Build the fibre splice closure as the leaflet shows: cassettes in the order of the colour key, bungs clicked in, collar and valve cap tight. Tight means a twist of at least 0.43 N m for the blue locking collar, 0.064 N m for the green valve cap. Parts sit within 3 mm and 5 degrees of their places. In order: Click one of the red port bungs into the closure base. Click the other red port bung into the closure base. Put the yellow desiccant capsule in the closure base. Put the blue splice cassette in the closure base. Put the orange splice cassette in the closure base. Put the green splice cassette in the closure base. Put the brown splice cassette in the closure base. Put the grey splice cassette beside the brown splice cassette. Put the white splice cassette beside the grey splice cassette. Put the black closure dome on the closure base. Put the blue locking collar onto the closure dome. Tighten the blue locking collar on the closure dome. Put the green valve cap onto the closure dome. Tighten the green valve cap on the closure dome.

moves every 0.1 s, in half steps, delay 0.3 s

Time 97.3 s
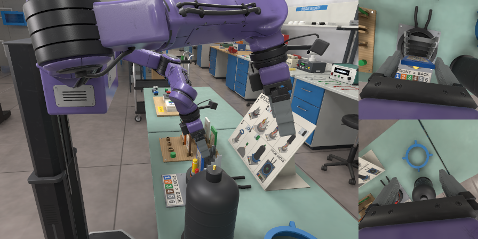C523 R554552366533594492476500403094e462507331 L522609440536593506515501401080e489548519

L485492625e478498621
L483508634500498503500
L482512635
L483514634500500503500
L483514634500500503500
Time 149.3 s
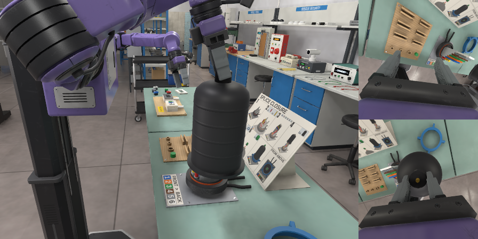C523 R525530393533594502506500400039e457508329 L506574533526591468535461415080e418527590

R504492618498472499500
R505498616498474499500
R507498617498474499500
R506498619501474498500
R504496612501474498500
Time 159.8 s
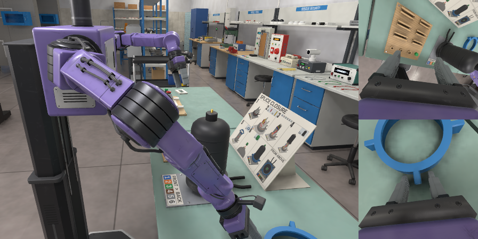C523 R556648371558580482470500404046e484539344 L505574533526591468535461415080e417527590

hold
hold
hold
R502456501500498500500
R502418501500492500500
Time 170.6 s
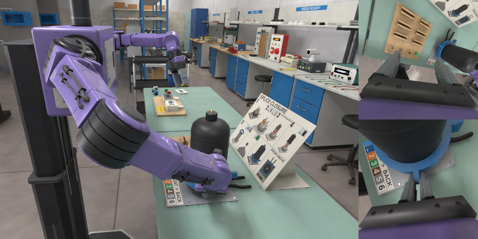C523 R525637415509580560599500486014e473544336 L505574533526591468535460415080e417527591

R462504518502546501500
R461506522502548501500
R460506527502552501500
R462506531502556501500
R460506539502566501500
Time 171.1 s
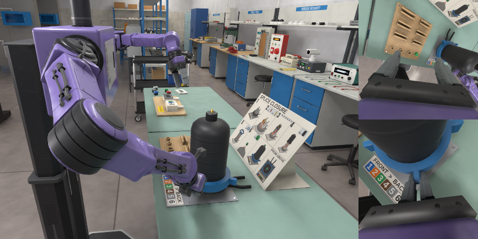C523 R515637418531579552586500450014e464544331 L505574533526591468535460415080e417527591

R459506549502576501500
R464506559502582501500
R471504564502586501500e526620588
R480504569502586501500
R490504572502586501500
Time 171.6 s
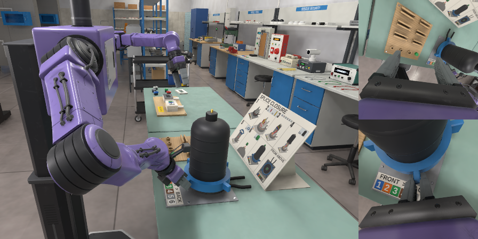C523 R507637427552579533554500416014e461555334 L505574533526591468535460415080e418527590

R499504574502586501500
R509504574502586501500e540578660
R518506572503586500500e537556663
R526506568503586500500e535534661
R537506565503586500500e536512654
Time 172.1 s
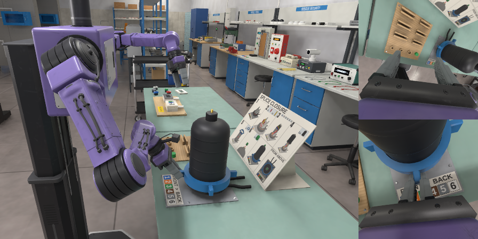C523 R503637441561579495493500400014e468579357 L505574533526591468535461415080e418527590

R543504558502584501500e529498644
R541504547502572501500
R537504533503558500500
R524504518503534500500
hold
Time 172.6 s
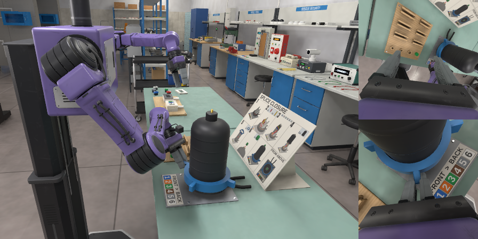C523 R508637456546579460435500424014e477586392 L505574533526591468535460415080e417527591

hold
hold
hold
R501504498501502498518
R501502498
R499498502
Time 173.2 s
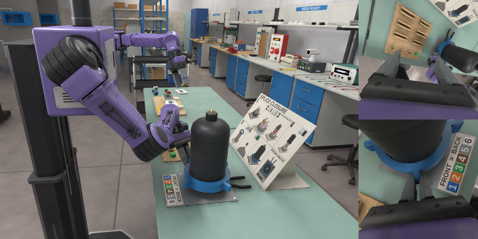C523 R512637460537579451421500439014e479584404 L505574533526591468535460415080e418527590

R494488508
R485470519
R477456525500496500500
R468460507500478500500e538468485
R460478480500458500500
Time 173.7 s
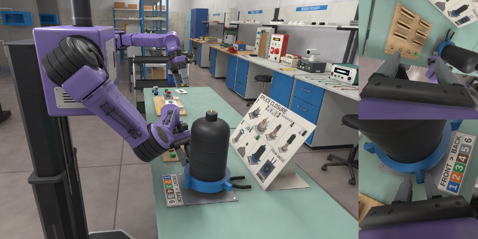C523 R512637460537579451420500440032e479584404 L506574533526591468535461415080e418527590

R452496445499432502500
R448502421499414502500
R454502405499402502500
R462500399500398500500
R480500395500396500500
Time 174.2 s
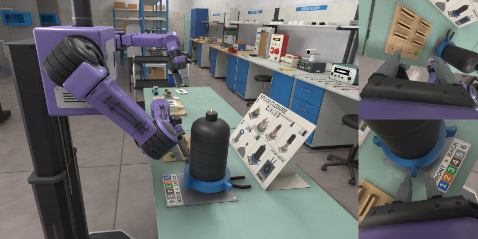C523 R505631460547579461435501424032e484580397 L506574533526591468535460415080e417527591

R493500396500396500500
R510500397500398500500
R522500401500400500500
R535500410502402501500
R546500419502406501500
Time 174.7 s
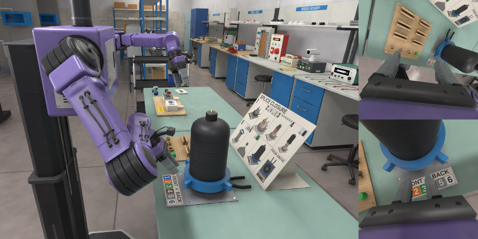C523 R499631438561579502504500400032e472574355 L505574533526591468535460415080e417527591

R550498433502418501500
R549496450503434500500
R548496464503446500500e492468491
R545498470503452500500
R546498473503454500500
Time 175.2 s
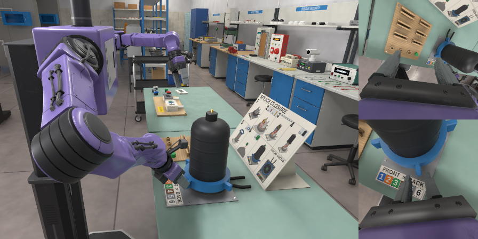C523 R506631418542580543572500430032e457542328 L505574533526591468535460415080e417527591

R548498477501452498500
R551498482501450498500
R551498485500448500500
R555498486502444501500
R572498492502428501500
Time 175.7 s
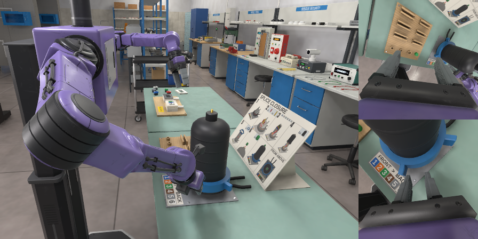C523 R516631412524580556592500460032e460539329 L505574533526591468535461415080e417527591

R590498501502412501500
R603498517503400500500
R601498529501400498500
R584496536501412498500
R564496535498430499500
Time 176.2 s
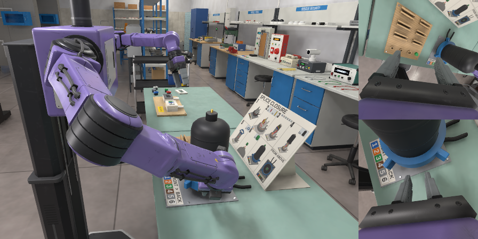C523 R529631410498580560600501503032e472542336 L505574533526591468535461415080e417527591

R535498524498456499500
R515500510
hold
hold
hold
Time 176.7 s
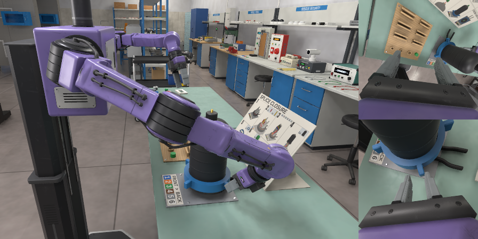C523 R546631416463579550581500559032e496548364 L506574533526591468535461415080e417527591

R494518513500496500500
R488534527500492500500
R485542531
R488534521
R492518509
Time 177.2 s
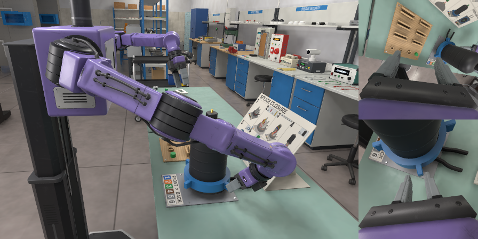C523 R546632417462579548579500562032e497549368 L505574533526591468535461415080e417527591

R495508503500500500469
hold
hold
hold
R498500499500502500500
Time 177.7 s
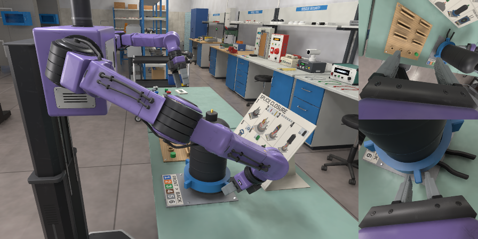C523 R544637421461579547577500564023e497552370 L505574533526591468535461415080e417527591

R488500493500518500500
R473502483500536500500
R455502473500558500500
R440502472500574500500
R429502476499582502500
R426502483499584502500
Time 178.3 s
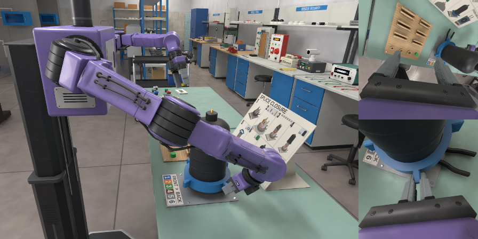C523 R541638419468579552585500553014e492550358 L505574533526591468535460415080e418527590

R427502494502582501500
R429502501502580501500
R440502507502570501500
R451502512502558501500e459490474
R460502514502548501500
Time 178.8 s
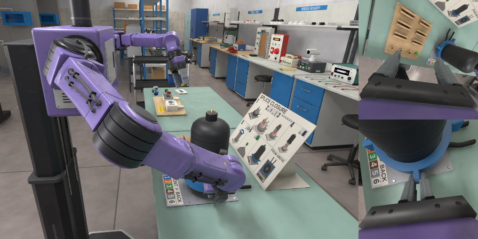C523 R528638415500580560600500501014e475546339 L505574533526591468535460415080e417527591

R460502517502544501500
R462502521502546501500
R462502523502548501500
R463502526502550501500
R462504533502558501500
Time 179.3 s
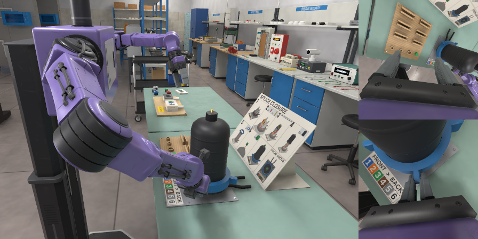C523 R516638418528580554589500454014e463544331 L505574533526591468535460415080e417527591

R459504544502568501500
R461504556501578498500
R465504564501584498500
R474502569501586498500e526624597
R484502573502588501500e530624621
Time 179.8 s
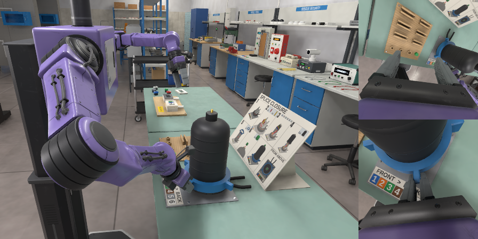C523 R508638425548580537561500421014e461557335 L505574533526591468535461415080e417527591

R493502575502588501500e532614640
R502504577502588501500e538594655
R513504575500586500500e541570664
R523504573500586500500e540546665
R532504568503586500500
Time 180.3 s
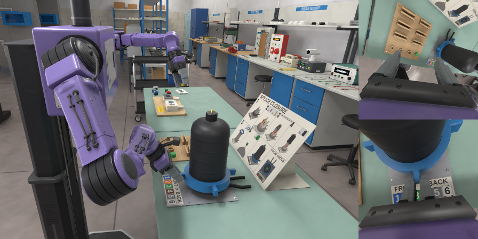C523 R503638438561579504507500400014e466577353 L505574533526591468535461415080e417527591

R540504564503586500500
R542502556502580501500
R541502544502568501500
R530502527502546501500
R517502511
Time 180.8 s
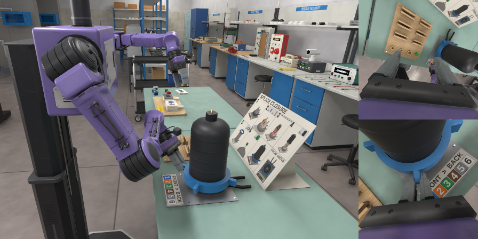C523 R507638455549579463439500420014e476586395 L505574533526591468535460415080e417527591

hold
hold
hold
R501502498500502500518
hold
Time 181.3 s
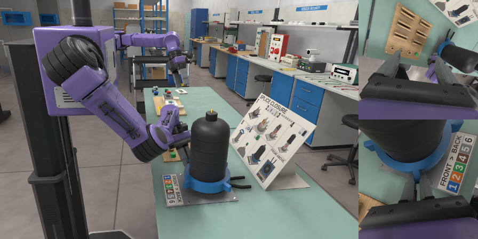C523 R512638460538579451421500439014e478584404 L505574533526591468535460415080e418527590

hold
R497498503
R495492506
R489478514
R481460523
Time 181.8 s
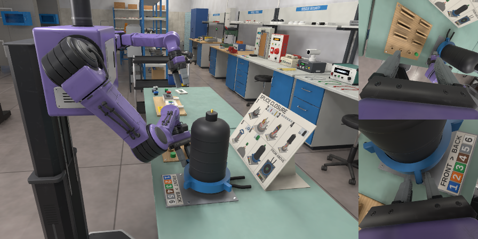C523 R512638460537579451420500440032e478584405 L505574533526591468535461415080e418527590

R472458516500486500500
R461472494500466500500e527482460
R453490459500440500500
R449500430500420500500
R450502410499406502500
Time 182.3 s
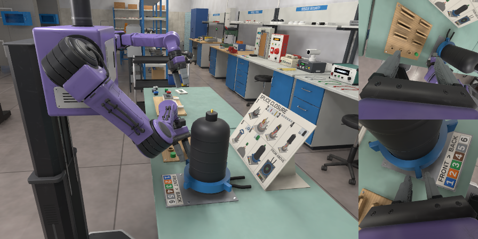C523 R509633463538579452421501438032e482581406 L505574533526591468535461415080e417527591

R459502399499400502500
R473500395499398502500
R488500395500396500500
R504500397500398500500
R517502400500398500500
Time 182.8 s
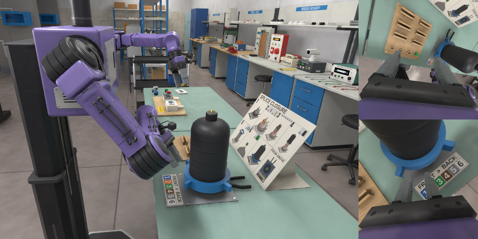C523 R499632447559579485475500403032e476580368 L505574533526591468535460415080e417527591

R532500407502402501500
R542502415502404501500
R550498427503412503500
R553496442503428500500
R551494457503442500500e484456484
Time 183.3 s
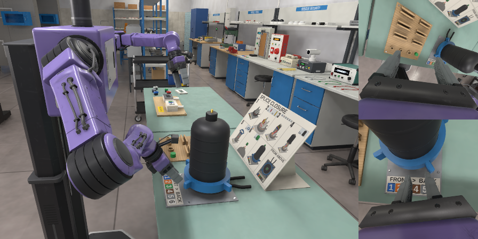C523 R501632426553580528548499412032e461551332 L505574533526591468535460415080e417527591

R547496469503450500500
R544498472503454500500
R546498476501454498500
R551500480501452498500
R551500485500450500500
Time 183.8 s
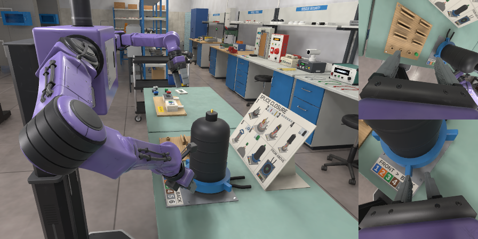C523 R510632415534580550582501443032e457541328 L505574533526591468535460415080e417527591

R551498488502450501500
R562498491500438500500
R579498495500420500500
R597498508501404498500
R603498523503398500500
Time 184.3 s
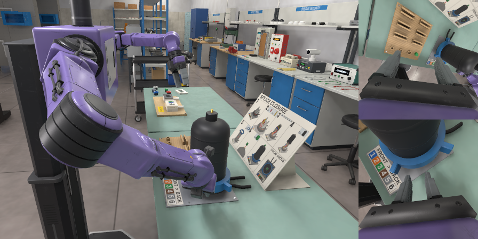C523 R521632411515580559597500475032e463540330 L505574533526591468535461415080e417527591

R594496534502406501500
R578496538500418500500
R550496531498442499500
R524498518
hold
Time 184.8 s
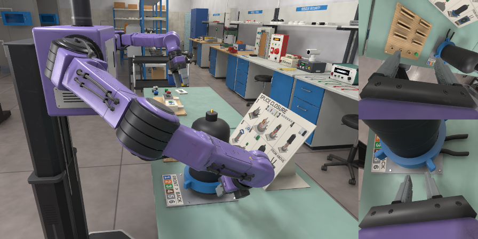C523 R540632412476579557592501539032e487547350 L506574533526591468535461415080e417527591

hold
hold
hold
hold
hold
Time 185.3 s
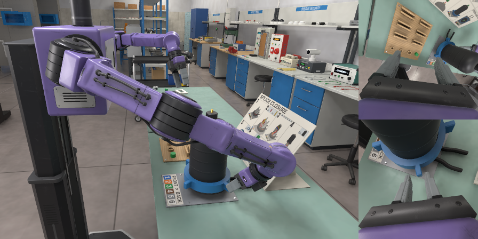C523 R546631416463579549579500561032e497548366 L505574533526591468535461415080e417527591

R499500502
hold
hold
hold
R500504503
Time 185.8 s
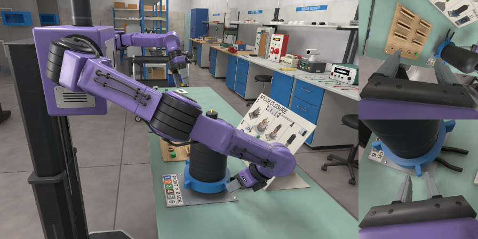C523 R546631416463579548579500561032e497548366 L505574533526591468535460415080e417527591

R494518513500496500500
R488534524500492500500
R486538527
R488532521500496500500
R493520512
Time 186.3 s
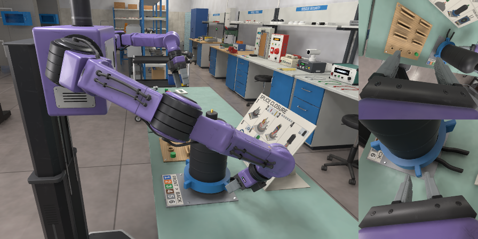C523 R546633418462579548579500562032e497549367 L505574533526591468535461415080e417527591

R496508505500500500469
hold
hold
hold
R498500499500504500500
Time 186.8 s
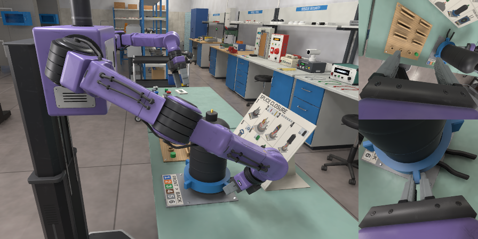C523 R544638421461579547577501564014e497552371 L505574533526591468535461415080e417527591

R488500493500516500500
R476502482500534500500
R458502476500556500500
R443502471500572500500
R432502475502580501500
R429502483502582501500
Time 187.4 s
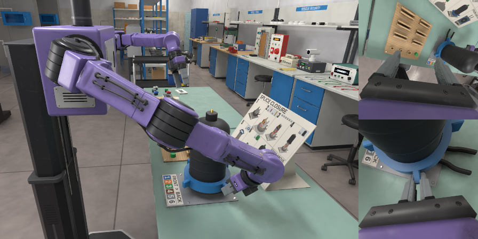C523 R542638419467579551584500554014e495552365 L505574533526591468535460415080e418527590

R428502493502582501500
R430502500499580502500
R440502507500570500500
R450502511502558501500
R459502513502548501500e468498482
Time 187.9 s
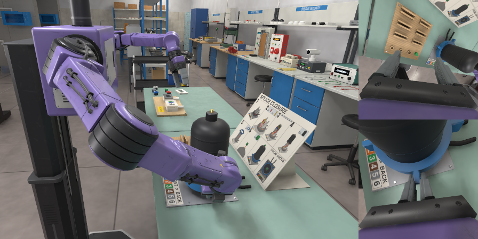C523 R526638415506580560600500491014e472546337 L505574533526591468535460415080e417527591

R462502515502544501500
R463502519502544501500
R464502522502544501500
R464502525502544501500
R460504532502552501500
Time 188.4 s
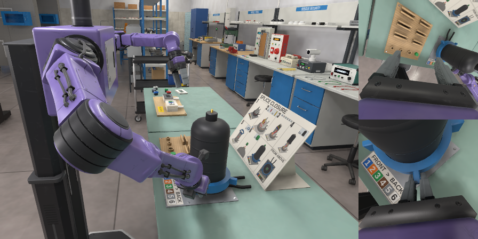C523 R517638418527580554590500456014e466544332 L505574533526591468535460415080e417527591

R457504542502566501500
R457504552502576501500
R462502559503580500500
R471502564503582500500
R477502569500582500500e524620606
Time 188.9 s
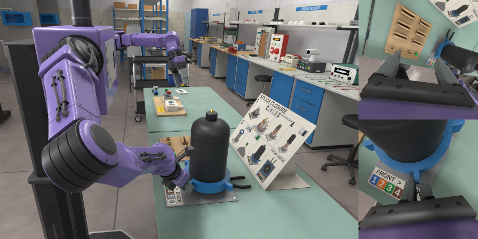C523 R509638424547579539564500423014e460552332 L505574533526591468535461415080e417527591

R486502571502584501500e527616628
R494502573502584501500e529602644
R504502573502584501500e533582654
R513502573502582501500
R516502565502574501500
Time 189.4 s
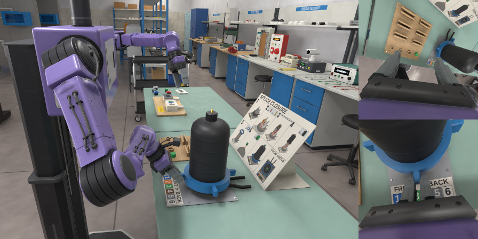C523 R503638438561579505508500400014e464576350 L505574533526591468535461415080e417527591

R518502554502562501500
R518502544500550500500
R518502535500542500500
R516502528500534500500
R512502523502528501500
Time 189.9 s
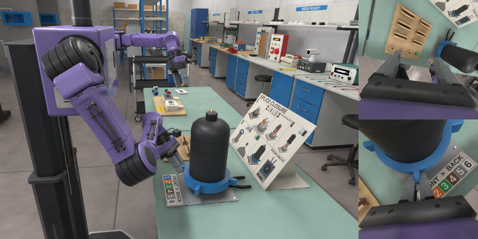C523 R505638452554579471453500412014e472588382 L505574533526591468535461415080e418527591

R507502516502518501500
hold
R501502506
hold
hold
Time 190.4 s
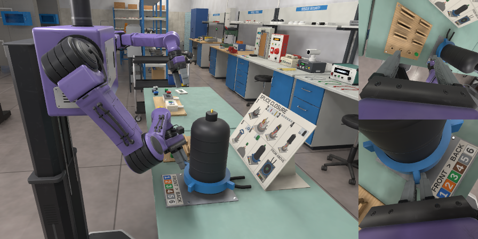C523 R508639456547579460435500424014e475587395 L505574533526591468535461415080e418527591

R504502508500506500500
R505502509500508500500
hold
hold
hold
R502502507500500500500
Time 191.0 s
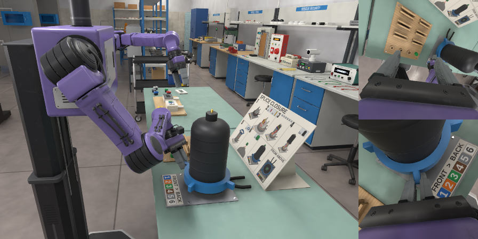C523 R508639456546579460434501425014e475587395 L505574532526591468535461415080e417527591

R499502504500496500524e493506496
R499502504500494500500
hold
hold
R496494499 L498504493502500501460
R481472508500496500500 L494532472506500505460
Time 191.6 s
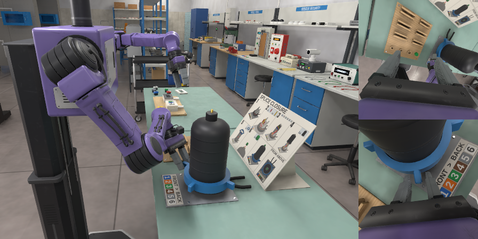C523 R508639457547579461435501424038e475588395 L505574533526591468535461415080e417527591

R466448513500490500500 L489564447511498509467
R462452502500478503500 L485588430513496513500
R468474479499466504500 L481594422514496511500
R475494461501458506500 L481594422514494511500e582544485
R477500455502454504500 L481592419515494513500e586556480
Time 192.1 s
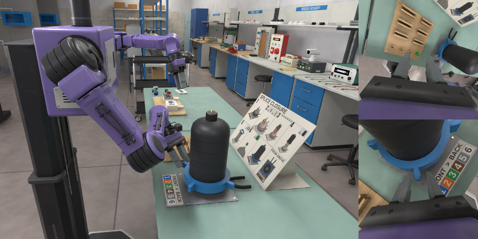C523 R505633458549579463438501421038e479584394 L504581528523593472537465414038e424529590

R481500453500454503500 L480592421515494513500e591558471
R484500456500452503500 L481594422515494513500e593558463
R488502454499454502500 L480596424514496511500e591558453
R491500454500454500500 L483594424514496511500e588562443
R494500451500454500500 L481596425515496513500
